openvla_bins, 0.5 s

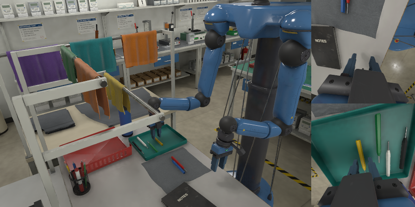R 4 199 1378, 5 89 45, -86 27 -44, 30. L 291 298 1057, -10 93 36, 86 -10 51, 41. Base. Camera 834, -5 -89 -45

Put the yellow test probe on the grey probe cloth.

128 141 136 128 128 128 81 128 128 128 128 128 128 111 128 128 128
